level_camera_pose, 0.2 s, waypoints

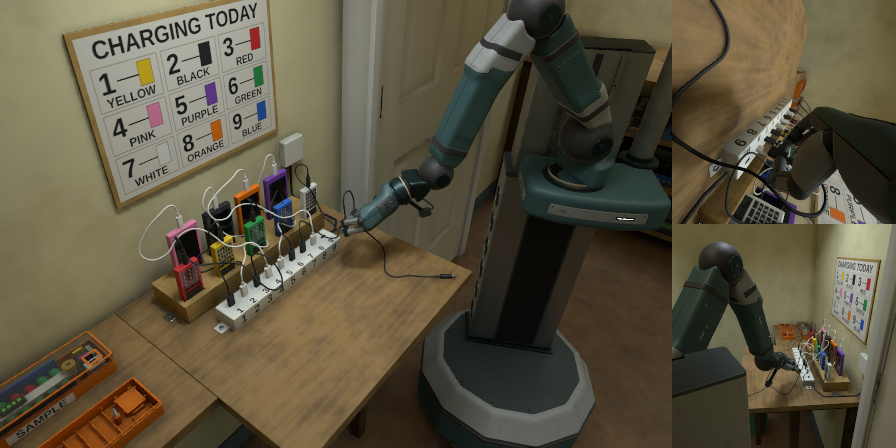R 16 659 912, -76 52 40, -46 1 -89, 5, tips 18 31 107, 19 57 109, 6 45 64. Base. Camera 749, 0 59 81, 100 0 0
R504665478424552540454501411005t500500500i500500500m500500500 B500500500

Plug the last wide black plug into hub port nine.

R501664480424552540454501411000t500502498i501494497
